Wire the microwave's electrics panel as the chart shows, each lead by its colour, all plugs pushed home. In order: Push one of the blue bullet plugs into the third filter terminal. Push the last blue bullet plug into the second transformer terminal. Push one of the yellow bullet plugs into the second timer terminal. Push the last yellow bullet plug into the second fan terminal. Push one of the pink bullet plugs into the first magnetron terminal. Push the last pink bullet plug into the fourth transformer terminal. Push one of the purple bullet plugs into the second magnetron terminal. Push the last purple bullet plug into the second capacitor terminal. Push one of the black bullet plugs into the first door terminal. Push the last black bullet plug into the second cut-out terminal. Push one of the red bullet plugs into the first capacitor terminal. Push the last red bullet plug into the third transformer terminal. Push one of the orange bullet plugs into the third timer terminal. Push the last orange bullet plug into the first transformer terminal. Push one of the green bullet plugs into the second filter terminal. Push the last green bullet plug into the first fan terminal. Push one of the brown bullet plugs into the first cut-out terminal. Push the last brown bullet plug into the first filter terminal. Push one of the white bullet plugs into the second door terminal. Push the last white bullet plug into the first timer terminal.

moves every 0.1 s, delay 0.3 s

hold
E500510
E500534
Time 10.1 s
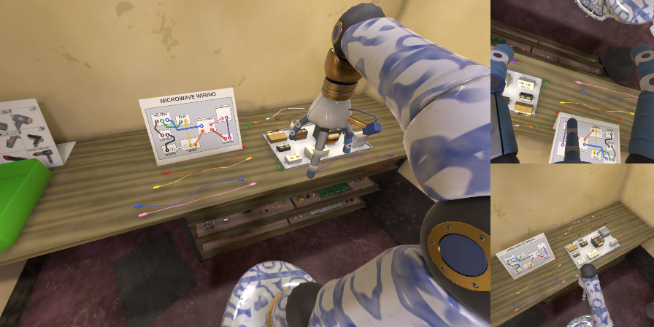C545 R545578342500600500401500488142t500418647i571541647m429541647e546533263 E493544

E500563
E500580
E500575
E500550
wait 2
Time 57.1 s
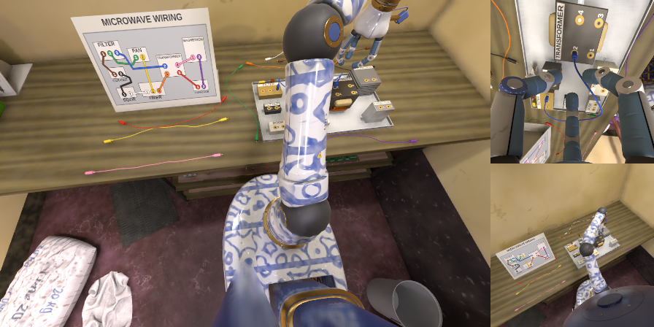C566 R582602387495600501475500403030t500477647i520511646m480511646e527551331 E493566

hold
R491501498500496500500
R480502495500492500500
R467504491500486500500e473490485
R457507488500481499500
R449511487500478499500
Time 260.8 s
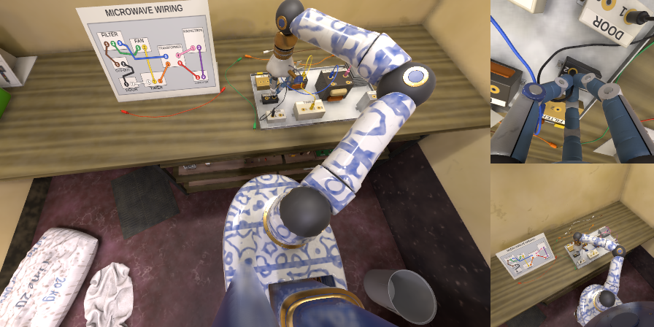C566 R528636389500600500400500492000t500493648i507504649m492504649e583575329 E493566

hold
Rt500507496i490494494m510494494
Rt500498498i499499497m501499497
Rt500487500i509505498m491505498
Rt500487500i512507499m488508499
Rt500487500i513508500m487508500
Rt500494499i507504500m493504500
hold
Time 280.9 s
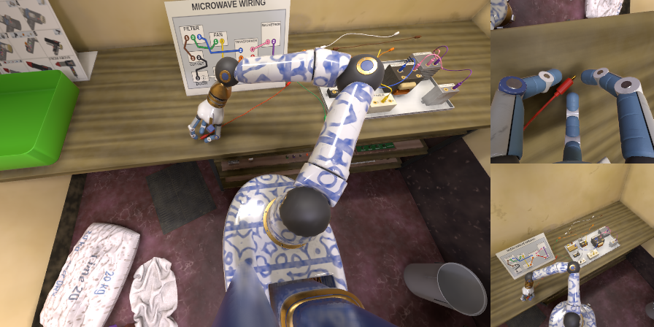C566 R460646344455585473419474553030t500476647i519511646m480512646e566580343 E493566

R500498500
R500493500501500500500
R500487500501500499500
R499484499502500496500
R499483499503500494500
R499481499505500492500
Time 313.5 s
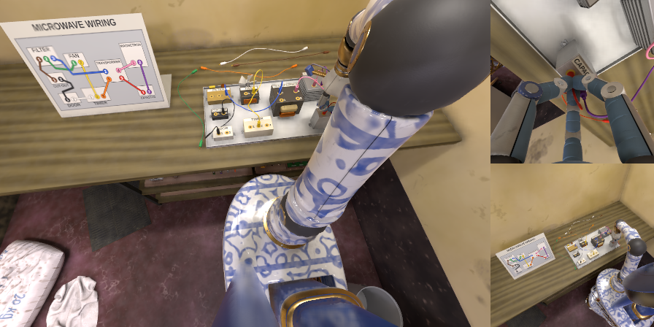C566 R568624359508600504585491553000t500494645i506503645m491507646e536527288 E493566

R502502500
R502502500
Rt500506497i492496495m508494495
Rt500508497i491496495m509494495
Rt500508496i490495494m510493494
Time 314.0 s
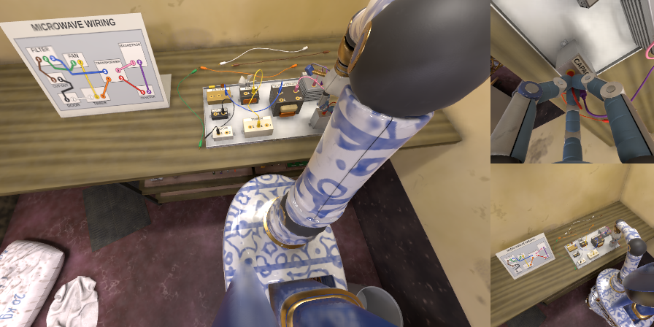C566 R568623358508600504585491553001t500493646i506503646m491507646e535527288 E493566

R501503499t500509495i489495493m511492493
hold
R500504499
R500507499
R501510499
R501512499
R502513499t500507497i491495495m510492494
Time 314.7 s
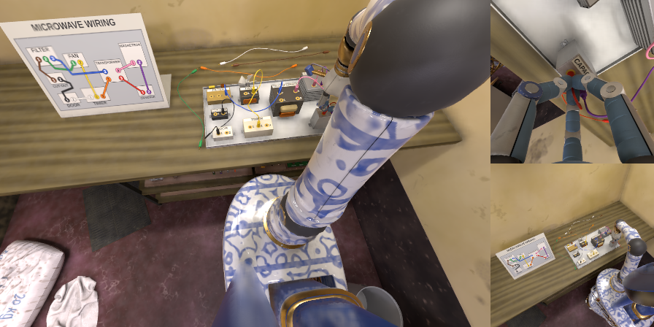C566 R568623358508600504585491553000t500494646i506503646m491507646e535527288 E493566

Rt500504499i494496498m506494497
R502510500
R502505500
R502502499
hold
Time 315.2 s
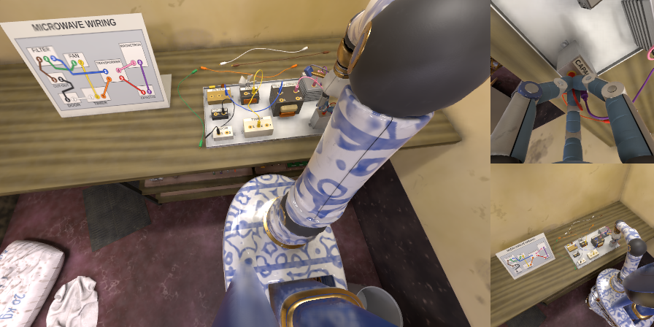C566 R568624358508600504585491553000t500494645i506504645m491508646e536527288 E493566

R501503499i493496496m508494496
Rt500507497i492496495m509493495
Ri491495494m510493494
Rt500506497i492496495m509493495
Rt500497499i500500498m502497497
Rt500488500i510506500m493502499
Rt500484501i513508501m490504500
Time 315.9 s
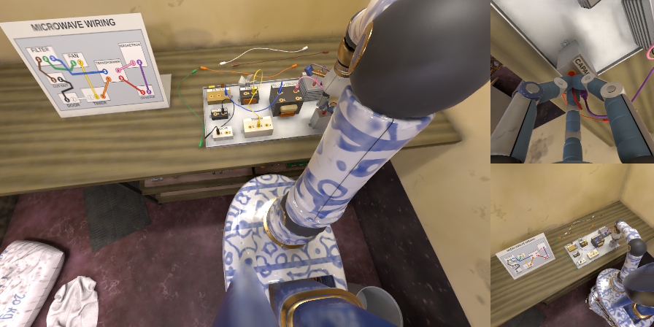C566 R567623358508600504585491553000t500494646i506503646m491507646e535527287 E493566

Rt500485502i513509502m489505502
Rt500493501i507505501m494503501
hold
Rt500501500
Ri500499500
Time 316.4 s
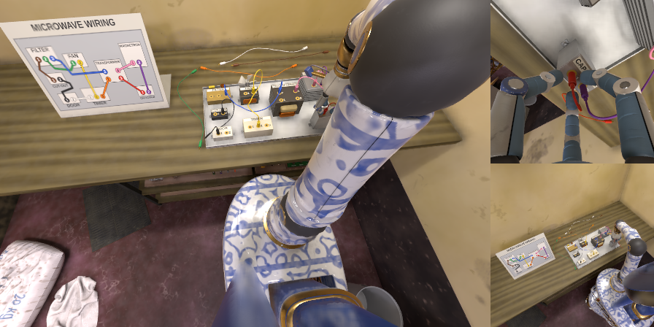C566 R568624358508600504585491553028t500477647i519511646m481511646e535527288 E493566

hold
R500499500
hold
R500496500
R500489500
R500483500
R500480500500500501500
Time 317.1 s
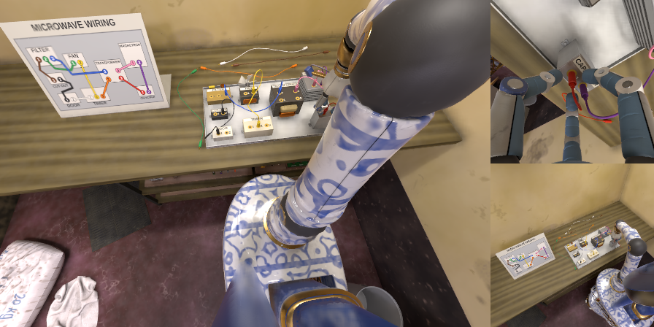C566 R568624358508600504585491553030t500477647i520511646m480511646e535527287 E493566

R500479500499500502500
R500477500
R501476501499500502500
R500476501499500502500
R500482500
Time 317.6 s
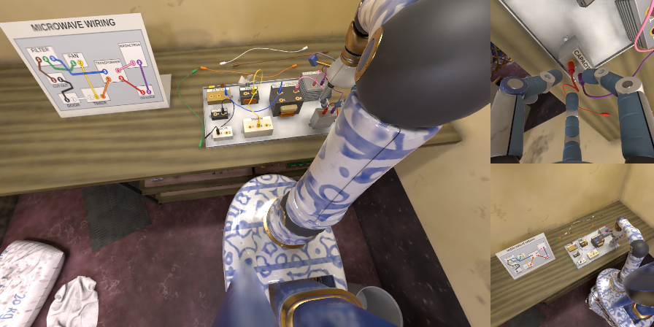C566 R568614358506600503585493553030t500477647i520511646m480511646e536526284 E493566

R500491500499500501500
hold
hold
hold
R504496500500504500500
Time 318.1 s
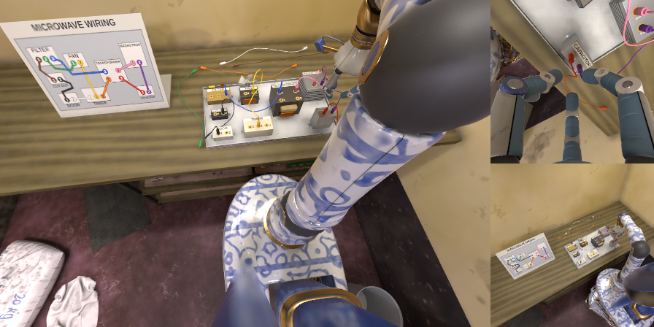C566 R568605358504600502585496553030t500477647i520511646m480511646e536526283 E493566

R509494500500510500500
R516496499501519501500
R522500498501526501500
R528502498500531501500
R529502499500533501500
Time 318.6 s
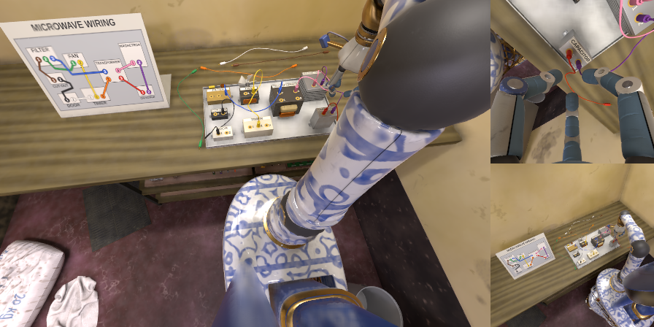C566 R570604358504600501590496544030t500477647i520511646m480511646e536526284 E493566

R530502499500534501500
R530503498500534500500e501505519
R530504499500534500500
R529506499500534500500
R530510498500534500500
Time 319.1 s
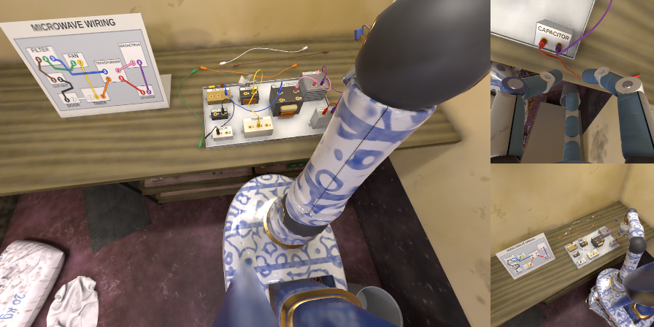C566 R585605357501600500599499487030t500477647i520511646m480511646e538528290 E493566

R529514498500534500500
R529516499500533500500
R530517499500533500500
R529517498499533500500
R529517498499534500500
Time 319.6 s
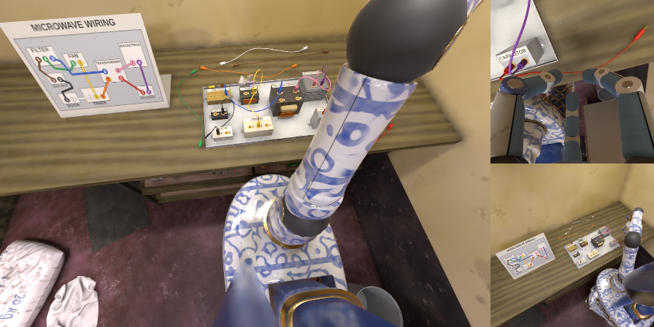C566 R600610356500600499573499431030t500477647i520511646m480511646e540532302 E493566

R529518498499534500500
R530518498500533500500
R530519498500533499500
R530520499499534499500
R529520499499534499500
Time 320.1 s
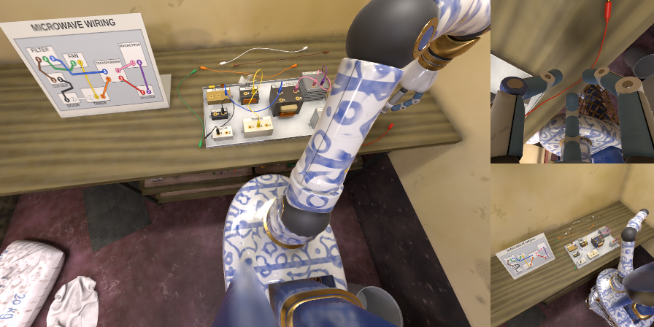C566 R616619355498600498520498402030t500477647i520511646m480511646e547540316 E493566

R529520498499533500500
R527521498499531500500
R524522498499529499500
R515522499499521499500
R506520499499514499500
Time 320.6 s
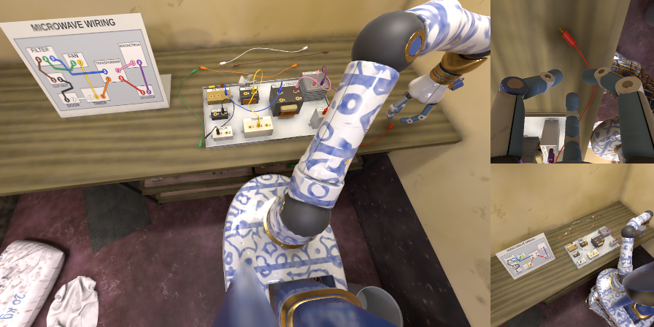C566 R631629354497600497460496409030t500477647i520511646m480511646e557551327 E493566

R501512500
R500504500
hold
R500500500500500500500
Rt500487500i497499500m503498500
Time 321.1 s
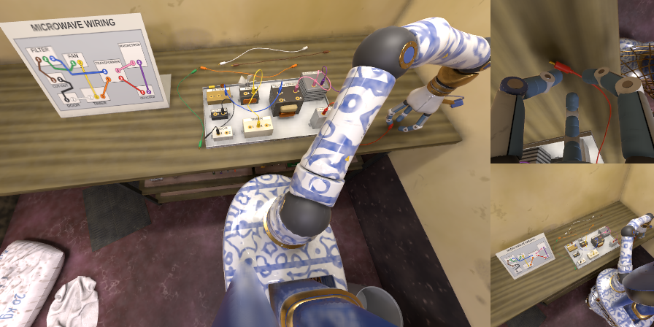C566 R637639354497600496435495424030t500477647i520511646m480511646e563560332 E493566

Rt500486500
Rt500486499i497499500
hold
Rt500497500
hold
hold
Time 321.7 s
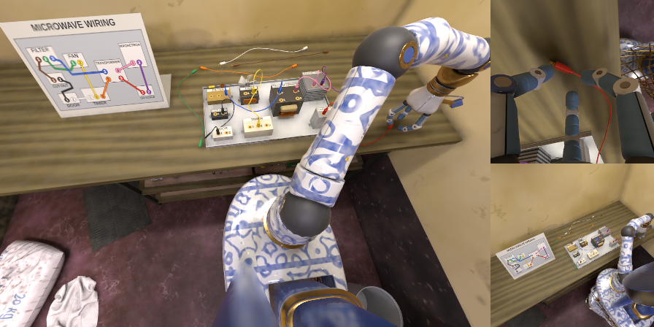C566 R637639354497600496435496424035t500464647i517510646m483510646e563560332 E493566

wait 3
R498508499500499500500
R496517499500498500500
R496521499
R498518499
R500511500
hold
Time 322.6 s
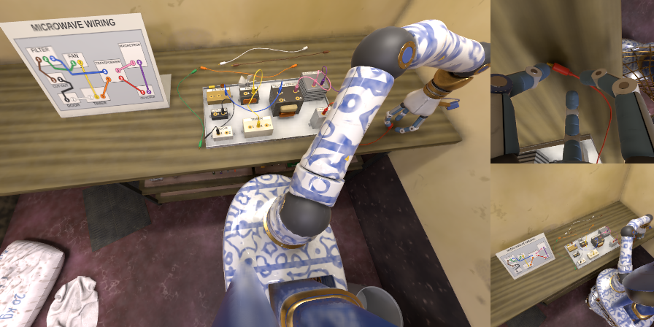C566 R636642354497600496437495423036t500461647i517510646m483509646e562560332 E493566

hold
Rt500499501
Ri493496501m507496501
hold
Rt500499502i493496501m507496501
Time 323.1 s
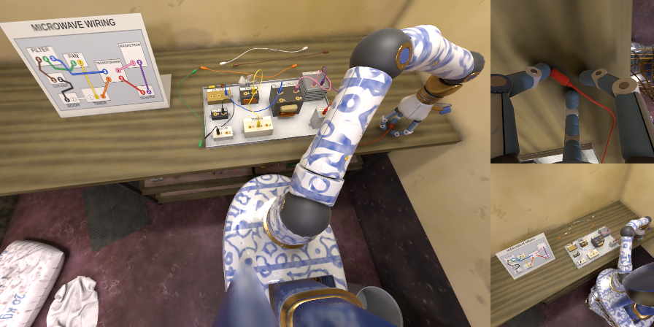C566 R636646354498600497437497422036t500461646i517510646m483509646e562561333 E493566

Ri494497499m506497499
Rt500498502
Rt500498501
Rt500498500
Rt500499499
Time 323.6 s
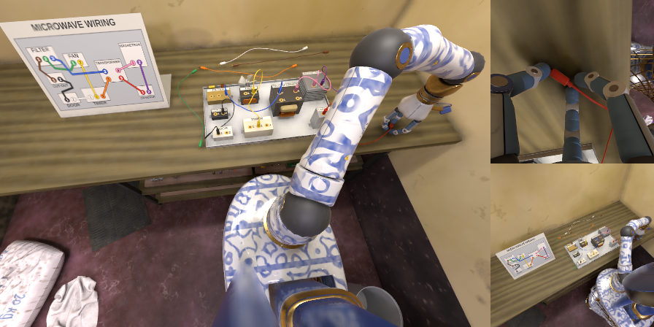C566 R636646354498600498437497422024t500461647i509506648m491505648e562561333 E493566

Rt500499499
Rt500499499
Rt500500499
Rt500501500
Rt500501502i499499500
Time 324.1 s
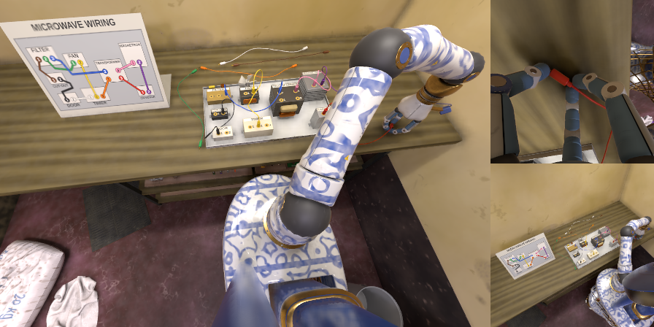C566 R636646354498600497437497422022t500461646i507505647m492504647e562561333 E493566

R499502500500500500500t500502503m502499500
R499502499503500498500t500502503i499498499
R498502498507500495500i499499499m501500499
R498502498513500490500m500500499
R497500497518500486500t500500499
R497500498521500483500t500498498
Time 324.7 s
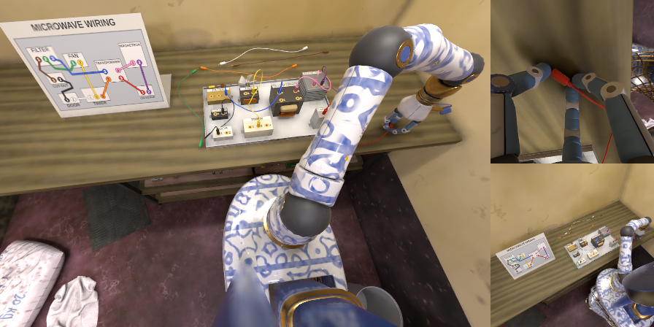C566 R636646354501600501437501422020t500462648i507504647m493504647e561560333 E493566

R498500498522500482500i500501501
R498500497520500484500
R498500497516500487500i500502501
R498500497514500488500i501502501
R498501497513500489500i501502501
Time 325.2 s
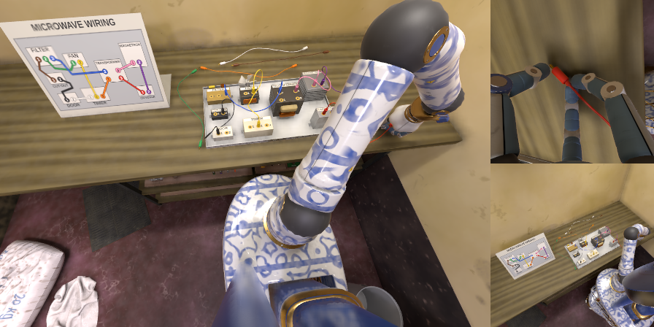C566 R635646354527590535444544430021t500461646i507503646m493504646e555544319 E493566

R499501497513501489500
R501500499508501492500i501502500
R503499500503500496500
Ri500502499
Ri499500499
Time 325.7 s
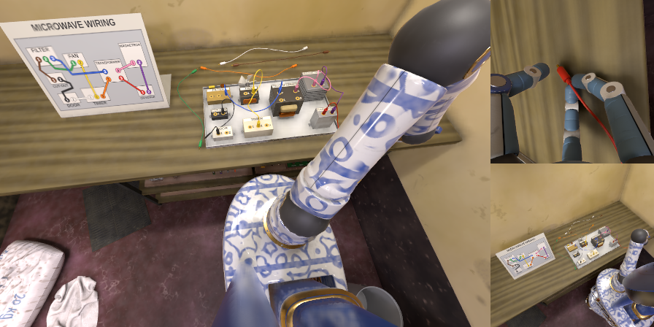C566 R634647353543572554454569444022t500460646i507504647m492504646e558538307 E493566

Ri499499500
hold
hold
hold
Rt500504500i496497499m504498500
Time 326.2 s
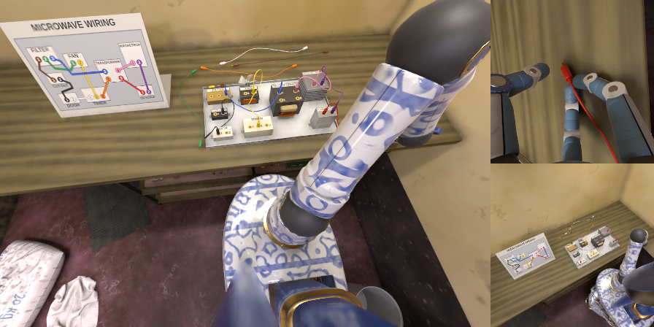C566 R635646353544571555456571445022t500460646i508505647m493504646e558538308 E493566

hold
Rt500504500i495497500m505498500
Rt500504500i494497499m506498499
Rt500504500i493497499m506498499
Rt500504500i495498498
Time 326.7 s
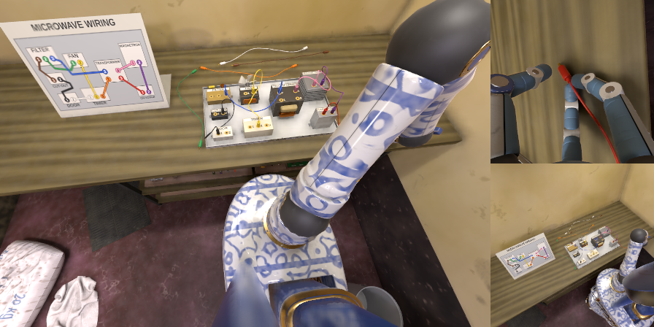C566 R635646353544571555456571445018t500464646i507503647m494502647e558538308 E493566

Rt500504500i496499498
Rt500504501m505499498
Rt500504501
Rt500505500
Rt500506500
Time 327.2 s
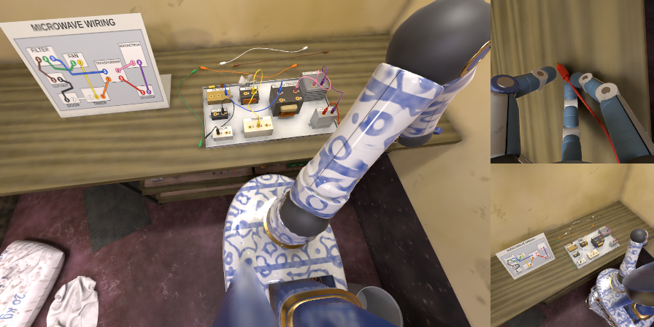C566 R635646353544571555456571445013t500470646i507502649m494501649e558538308 E493566

Rt500506500
Rt500506500
Rt500506500
Rt500506500
Rt500506500
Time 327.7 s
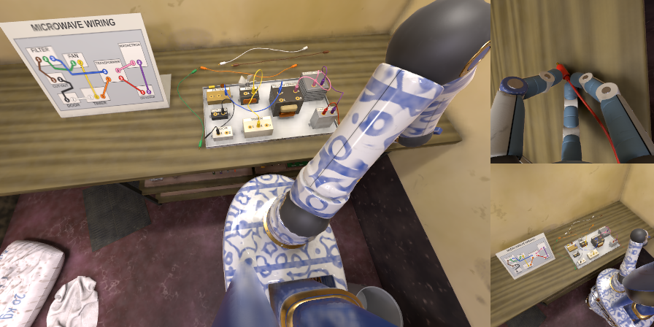C566 R635646353544571555456571445007t500478647i507502649m494501649e558538308 E493566

Rt500506500
Rt500506500
Rt500504498i491497496m508497496
Rt500507496i486493493m513494493
hold
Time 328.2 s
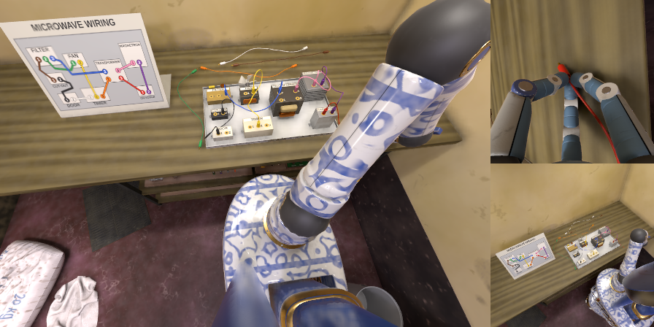C566 R635646353544571555456571445002t500487647i507502649m494501649e558538308 E493566

R499496500499499499500
R499486500497496498500
R498474501494491495500
R496460501490486492500
R489454503487482490500
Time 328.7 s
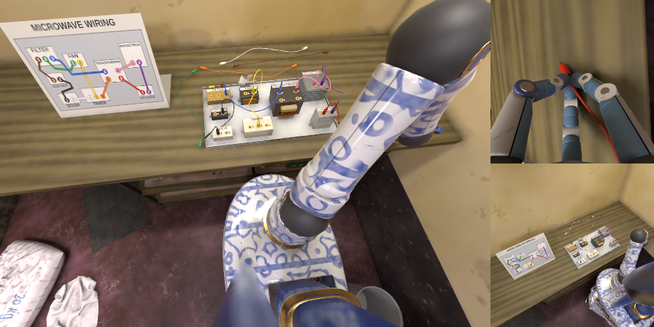C566 R635645353544571555457570444000t500488646i506502649m494501649e557538308 E493566

R480456505485480488500
R472461507484479488500
R469465508485478488500
R468469508486478489500
R465471508485478489500
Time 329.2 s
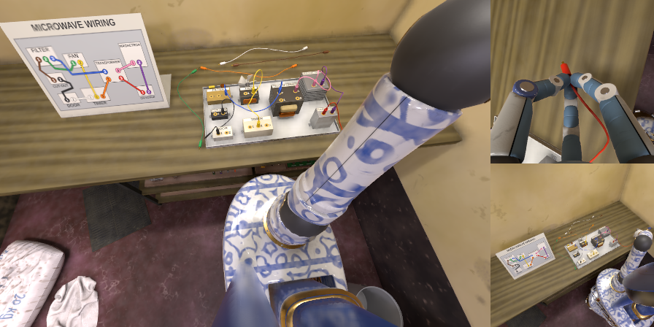C566 R628625354541575552488561422000t500489646i506502649m494501649e548529291 E493566

R463471508484476489500
R462471508483475488500
R462473509484474488500
R461478509484474488500
R460483509484473489500
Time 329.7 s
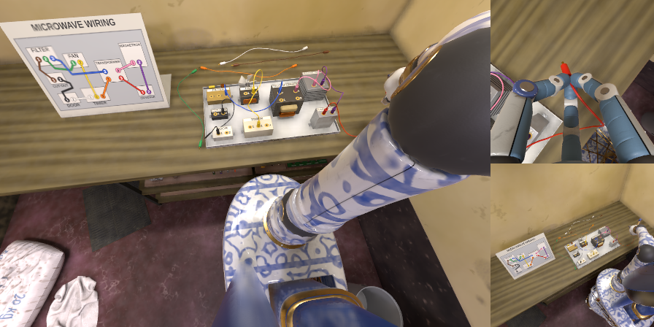C566 R610608359537580548534536413000t500489646i506502649m494501649e540525274 E493566

R460488509484473490500
R460492510485472490500
R460495509486472491500
R460497510486472491500
R461498510486472492500
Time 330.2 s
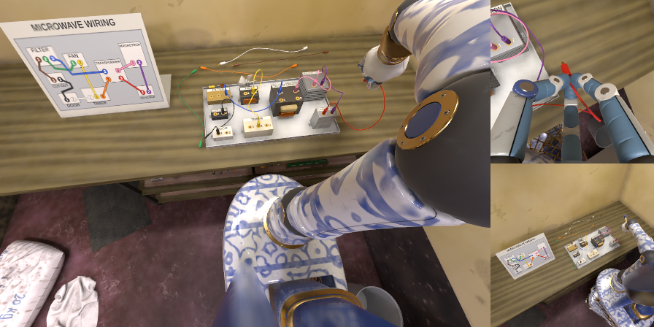C566 R590598363533585541575502434000t500489646i506502649m494501649e538526265 E493566

R461498510487471492500
R460498509487471492500
R461499509488472492500
R461500510488471492500
R463501509489471493500
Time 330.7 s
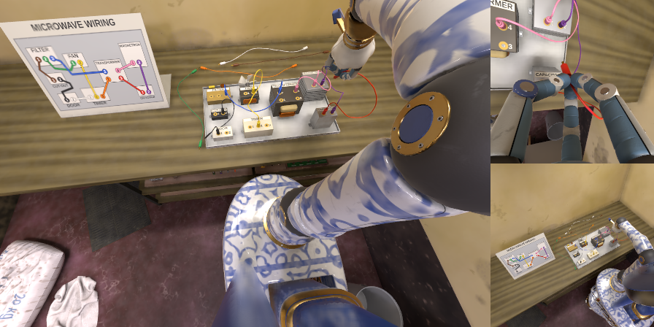C566 R569597368528589536596477483000t500489646i506502649m494501649e538525267 E493566

R467508507490470492500
R474518506491470492500
R484529504492472492500
R493536502493474492500
R499533500494480493500
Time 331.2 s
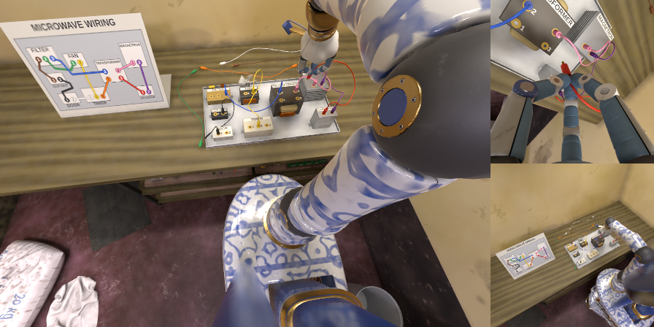C566 R550599372525592532585464539000t500489646i506502649m494501649e536525273 E493566

R501524499496486496500
R501513499498492498500
hold
R500500500
hold
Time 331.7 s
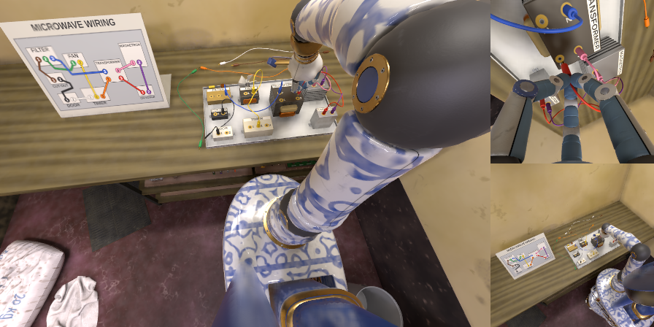C566 R547614373524592531560461570000t500489646i506502649m494501649e533526279 E493566

hold
R498501501498501498500
R496504503495502495500
R496506504495502494500
R498505503496501495500
R501504500
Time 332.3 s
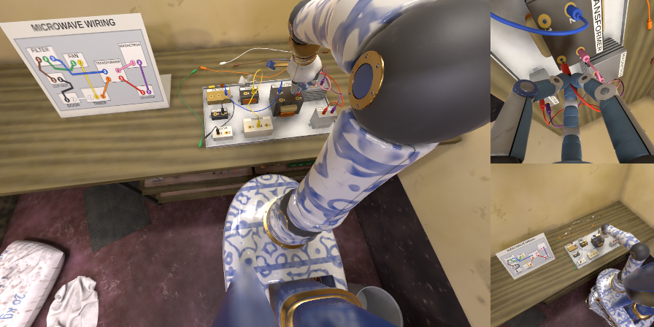C566 R546615373526592529559461571000t500489646i506502649m494501649e533526280 E493566

R502503500499500499500
R503503500
R502502501
R502502500
R502503500
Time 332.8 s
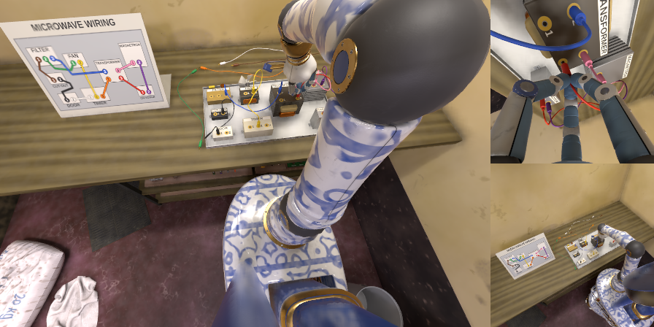C566 R546617374532592523557462572000t500489646i506502649m494501649e530527285 E493566

R501504500
R500504500
hold
hold
R500502500i487493492
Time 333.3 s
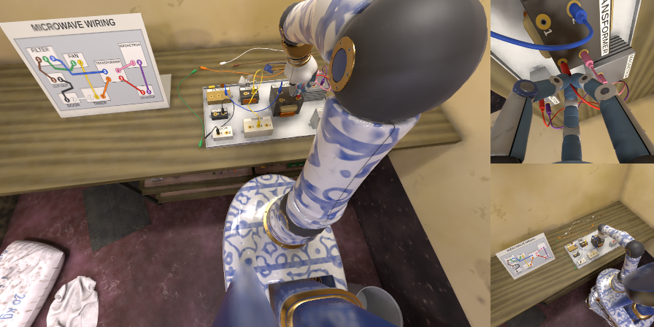C566 R547619374532592524557461572000t500489646i506502649m494501649e530527286 E493566

hold
R500503500497500503500t500504498i489495493m510496494
R501503499494500508500t500503499i495498495m504500496
R501503500492501512500t500501500i501502497m498503497
R502502500491501513500t500500501i503502498m496503498
R502501501491500513500m496502499
